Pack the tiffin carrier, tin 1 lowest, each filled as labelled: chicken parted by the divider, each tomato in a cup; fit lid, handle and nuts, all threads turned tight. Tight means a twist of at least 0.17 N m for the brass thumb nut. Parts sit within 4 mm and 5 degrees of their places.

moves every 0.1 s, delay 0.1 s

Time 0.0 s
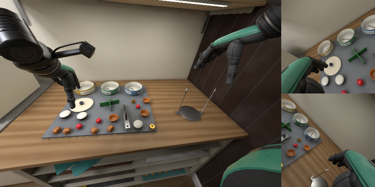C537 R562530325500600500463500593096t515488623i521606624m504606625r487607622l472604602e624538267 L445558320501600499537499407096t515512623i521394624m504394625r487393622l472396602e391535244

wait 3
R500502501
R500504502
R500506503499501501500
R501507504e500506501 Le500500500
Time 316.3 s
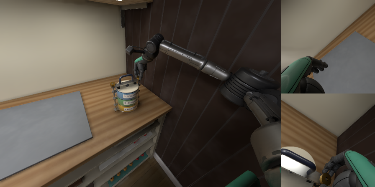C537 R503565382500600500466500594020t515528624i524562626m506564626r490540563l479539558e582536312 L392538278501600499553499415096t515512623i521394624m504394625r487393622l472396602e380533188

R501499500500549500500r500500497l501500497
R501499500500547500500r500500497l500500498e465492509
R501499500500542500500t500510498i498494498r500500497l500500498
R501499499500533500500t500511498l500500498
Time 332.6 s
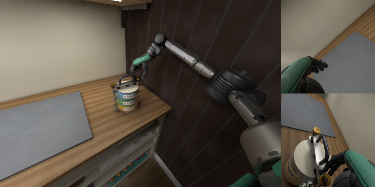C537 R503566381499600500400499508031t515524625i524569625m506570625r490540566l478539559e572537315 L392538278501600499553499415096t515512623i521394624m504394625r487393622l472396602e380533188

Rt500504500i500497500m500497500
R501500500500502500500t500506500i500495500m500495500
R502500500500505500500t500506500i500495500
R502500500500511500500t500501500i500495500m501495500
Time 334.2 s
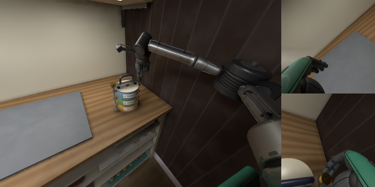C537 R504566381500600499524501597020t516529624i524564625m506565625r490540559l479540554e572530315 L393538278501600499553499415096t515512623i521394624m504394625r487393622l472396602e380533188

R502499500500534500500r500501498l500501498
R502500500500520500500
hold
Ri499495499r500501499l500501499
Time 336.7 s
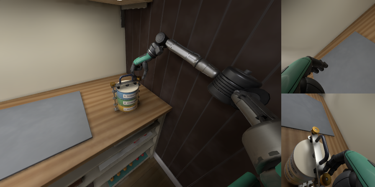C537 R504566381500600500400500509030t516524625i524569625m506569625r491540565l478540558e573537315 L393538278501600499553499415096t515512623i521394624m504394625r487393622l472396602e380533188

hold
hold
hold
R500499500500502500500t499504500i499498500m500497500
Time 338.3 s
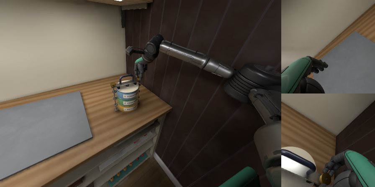C537 R504566382500600500463500593020t515529624i524564625m506565625r490540562l479540556e583532312 L392538278501600499553499415096t515512623i521394624m504394625r487393622l472396602e380533188

Rr500500497l500500498
hold
Rr500501497l500501498 Lt505497501i500497499m500499500
Lt534476501i501487494m500492499r500497499
Lt557446489i503478488m500478495r499488496l498496497
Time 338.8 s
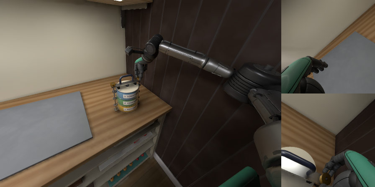C537 R504566382500600500463500593020t515529624i524564625m506565625r490540558l478540553e583532312 L392538278501600499553499415096t518510624i521393624m504393625r487393622l472396602e380533188

Rr500501498l500501498 Lt554420469i505468477m500465486r497475488l494493495
Lt516411454i505474479m500468484r496472484l491487489
Lt486432461m500479486r496480486l490484486
Rt499512497r500502499 Li501495495m500490491r498489491l493489489
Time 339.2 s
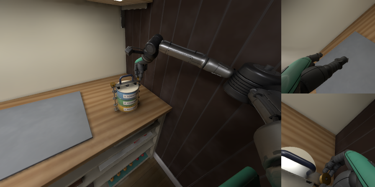C537 R504566382500600500463500593020t515529624i524564625m506565625r490541556l478542551e583532312 L392538278501600499553499415039t572410582i527359600m504354609r484363606l464386595e380533188

Lt488490495i499503503m500497496r499496496
Lt495505506i493524519m500519512r500507506l499499499
Lt493520512i490556528m500567517r502546519l502520511
Lt483534511i493579521m501598486r505587500l510560509
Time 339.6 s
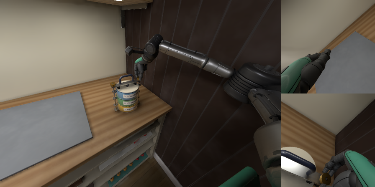C537 R504566382500600500463500593020t515529625i524564625m506565625r490543556l478542551e583532312 L392538278501600499553499415021t558402580i522371611m504362614r483364607l461382591e380533188

Lt472543502i498570507m502582459r507587462l516576480
Lt471538493i500541497m501540456r505553446l512556460
Lt479526493r503515461l509521461
Li500506498m501502493
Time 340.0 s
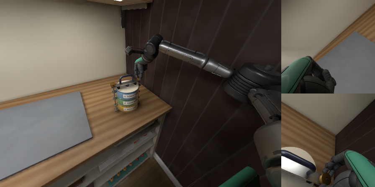C537 R504566382500600500463500593020t515529625i524564625m506565625r490543556l478542551e582532312 L392538278501600499553499415000t528452585i517450625m505456579r490459570l477461566e380533188

Lt496502497i500501500m501500495l501500494
L505501503501500501500t499500498r500500499l500500497
L513503509502500501500t499500498i500499500
L525507518504500503500
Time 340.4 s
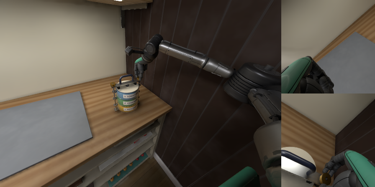C537 R504566382500600500463500593020t515529625i524564625m506565626r490543556l478542551e583532312 L394539280500600501553501415000t523456582i517452625m506456575r490460567l477461560e380533190

L536511527507500504500
L546514535509500505500
L552516539510500506500i499498501
L556517541510500506500e503502560
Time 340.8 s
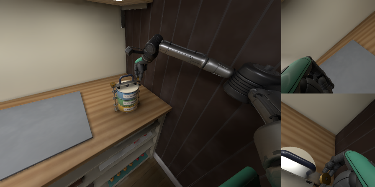C537 R504566382500600500463500593020t515529625i524564625m506565626r490543556l478542551e582532312 L408543290494599509552511415000t522457581i518455624m506456574r490460566l477461559e379533199

L557517542510500506500
L557516542511500506500
L556517542511501506500
L556518541511501506500e528506563
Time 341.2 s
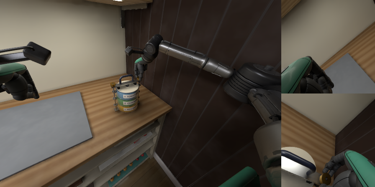C537 R504566382500600500463500593020t515529625i524564625m506565626r490543556l478542551e582532312 L429550308486596523551527418000t522456580i517452624m506456574r490460566l477461559e382535225

Rt498511497i499496499m500493497 L556518541511500507500e536503562
L557517541511500507500e541503558
L557517542511500506500e545504553
L556518542511500506500e549505547
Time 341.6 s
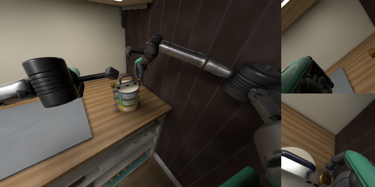C537 R504566382500600500463500593020t514529625i524564625m506564625r490543556l478542551e582532312 L454558327476589538547545424000t522456580i517452624m506456574r490460566l477461559e399537255

L555518542511500506500e551506541
L555518542511501506500e556506536
L555518541511501506500e559507531
L553517540510501506500e559508525
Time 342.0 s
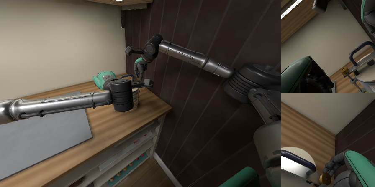C537 R504566382500600500463500593020t514529625i524564625m506564625r490543556l478542551e582532312 L473564342470582549543558430000t522456580i517452624m506456574r490460566l477461559e416539267

L548515536509500505500e556515517
L538513530508500504500e546522510
L527510521506500503500e534524504
L515507513e520518501
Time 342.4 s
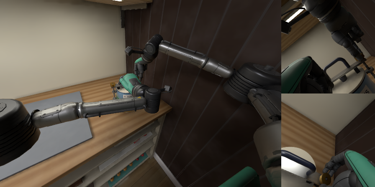C537 R504566382500600500463500593020t514529625i524564625m506564625r490543556l478542551e582532312 L490569355464573558538568438000t522456580i517452624m506456574r490460566l477461559e438544275

L505502507501500501500e508508499
hold
hold
hold
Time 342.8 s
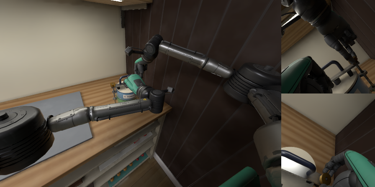C537 R504566382500600500463500593020t514529625i524564625m506565625r490543556l478542551e582532312 L493570358463571560537570439000t522456580i517452624m506456574r490460566l477461559e444549275

hold
hold
L501508500500501500500
L501515500e500512498
L501517500e501517497
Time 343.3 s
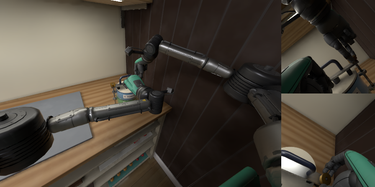C537 R504566382500600500463500593020t514529625i524564625m506565625r490543556l478542551e582532312 L493572358464571560537570439000t522456580i517452624m506456574r490460566l477461559e443549275

L501512500e501515497
L501507500
hold
hold
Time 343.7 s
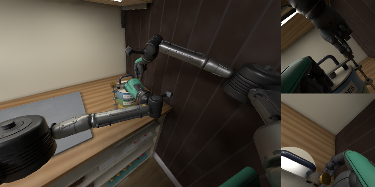C537 R504566382500600500463500593020t514529624i524564625m506565625r490543556l478542551e582532312 L493576358464571560537570439000t522456580i517450625m506456574r490460566l477461559e443554274

hold
R501500501500498500500t499506499i500498500m500496499 Li501503499
R501500501500495500500t501500500i500500501m500499500 Li501504499
R501500501500490500500t500499500i500501500m500501500
R501500501499483500500t499498500i500502500m500502500
R501501501499469500500i500502499m500503499 Li500505498
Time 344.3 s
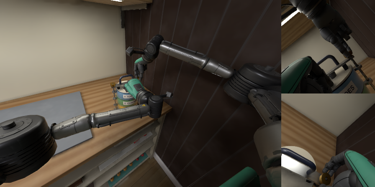C537 R504566382500600501457499590023t516528625i524565626m506566626r490543556l478542551e583532312 L493576358464571560537570439000t522456580i517450625m506456574r490460566l477461559e443554274

R500501501499455500500t499497500i500503500m500503500
R500500501499448501500t500497500i500503500 Li501506498
R499499500499448501500 Li501504499
R499500500500455501500m500501500e476501509
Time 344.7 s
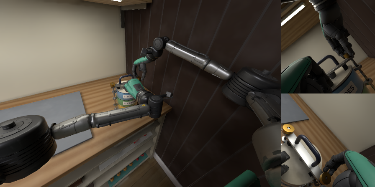C537 R504566382501600500417501556029t514525625i524569626m506569626r490543556l478542551e582536312 L493576358464571560537570439000t522456580i517450625m506456574r490460566l477461559e443554274

R499500500501465501500r500499502l500499501 Li501507498
R500500501501480500500r500498506l501498505
R500499500500492500500r500499505l500499504 Li501507497
R500500500r500499503l500499503
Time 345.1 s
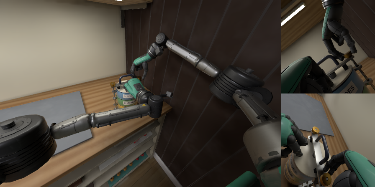C537 R504566381499600500400499509031t515524625i524569626m507570626r490541559l478540554e573536315 L493575358464571561537570439000t522456580i517451625m506456574r490460566l477461559e443554274

R500500501500500500500r500498504l501498503 Li501507497
Li501504499
Rl501499503
Rt500507500i500493500m500494500r500501503l500501503 Li501505498
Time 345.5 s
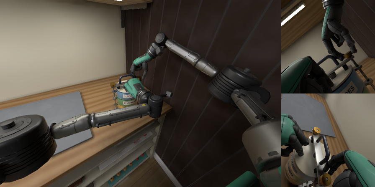C537 R504566381499600500400499509031t515524625i524569626m507570626r490539564l479538557e573536315 L493575358464571561537570439000t522456580i517450625m506456574r490460566l477461559e443554274

Rl500501502 Li501509497
Ri500493500m500494500
Rt500501499i499495499m500499499
Rt501508498m500497499r500500499
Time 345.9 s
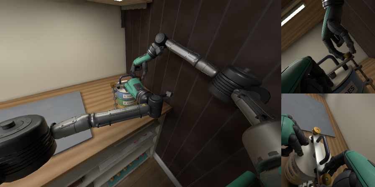C537 R504566381499600500400499509022t515527625i524564626m507565626r490541566l479539560e573536315 L493575358464571561537570439000t522456580i517451625m506456574r490460566l477461559e443554274

Rt501514496i499493497m499494497r500500497l500500498 Li501509497
Rt502518495i499492497m499492497l501500497
Rr500500497
R500500501500501500500r500500497l501501497 Li501507497
R500499501500503500500m500494498
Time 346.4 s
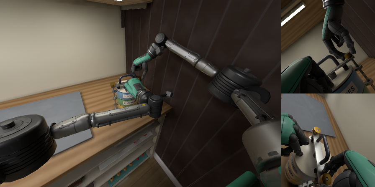C537 R504566381499600500400499509020t515528625i524563625m506564625r491540563l479539557e573536315 L493575358464571561537571439000t522456580i517453624m506456574r490460566l477461559e443554274

R500500501500508500500r499500497l500500498 Li501506498
R500500501500514500500r499500497l500500498
R500500501500521500500
R500500501500529500500t501516496r500501497l500501498 Li501507497
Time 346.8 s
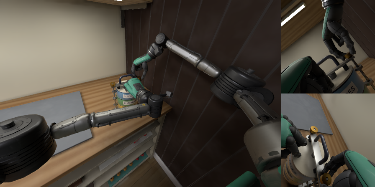C537 R504566381500600500402500519020t515528625i524563625m506564625r490540560l479539554e576536315 L493575358464571561537571439000t522456580i517453624m506456574r490460566l477461559e443554274

R500500501500535500500
R501500501500537500500
R501500501500536501500r500501498l500501499 Li501509497
R501500501500533501500e506491497
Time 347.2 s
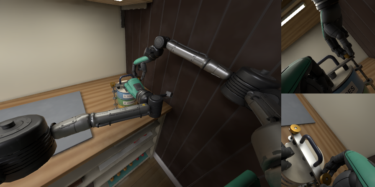C537 R504566382500600500419500559020t514529625i525563625m506564625r490541557l479540552e583535312 L493575358464571561537571439000t522456580i517452625m506456574r490460566l477461559e443554274

R501500502500525500500
R501499502500514500500 Li501508497
hold
hold
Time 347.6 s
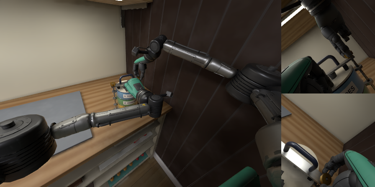C537 R504565382500600501444499583020t514529625i525563625m506565625r490542556l478541552e584532311 L493575358464571561537570439000t522456580i517452625m506456574r490460566l477461559e444554274

hold
R501500501500510500500
R501500501499523500500
R502500501499538500500
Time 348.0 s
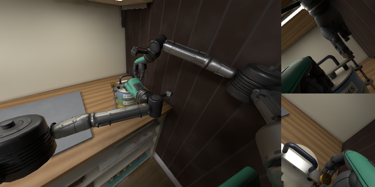C537 R504566382500600501452499588020t514529625i525563625m506565625r490542556l478541552e583532311 L493575358464571561537571439000t522456580i517452625m506456574r490460566l477461559e443554274

R502500502499547500500
R502500502500545499500e474491508
R502500501500536499500
R502500501501521499500t503516495i498492498m500493497r500501500l500501499
